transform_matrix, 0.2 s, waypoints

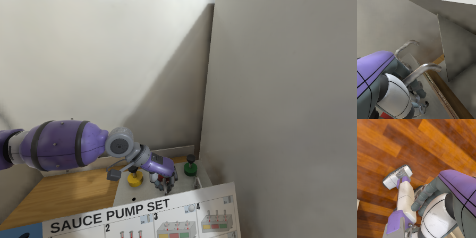R -29 -214 472, 75 43 -50, -60 12 -79, 30, tips 15 25 124, 21 69 125, 4 69 126, -12 70 122. L 428 116 937, 1 -3 -100, -29 96 -3, 7, tips 14 -35 124, 24 -55 125, 5 -58 126, -10 -43 56. Base. Camera 181 18 1331, 88 17 -45, 20 -98 0
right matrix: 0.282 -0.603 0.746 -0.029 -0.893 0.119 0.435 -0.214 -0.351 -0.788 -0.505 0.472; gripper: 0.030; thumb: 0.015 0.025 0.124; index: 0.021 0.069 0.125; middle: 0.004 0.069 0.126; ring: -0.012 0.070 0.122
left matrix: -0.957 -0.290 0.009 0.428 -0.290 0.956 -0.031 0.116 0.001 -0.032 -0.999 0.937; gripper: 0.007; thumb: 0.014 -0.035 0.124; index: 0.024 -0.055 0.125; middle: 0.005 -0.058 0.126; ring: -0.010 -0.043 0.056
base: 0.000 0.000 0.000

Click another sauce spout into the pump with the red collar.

right matrix: 0.282 -0.603 0.746 -0.029 -0.893 0.119 0.435 -0.214 -0.351 -0.788 -0.505 0.471
left matrix: -0.957 -0.290 0.009 0.428 -0.290 0.956 -0.031 0.116 0.001 -0.032 -0.999 0.940; gripper: 0.000; thumb: 0.015 -0.060 0.114; index: 0.021 -0.043 0.120; middle: 0.005 -0.043 0.118
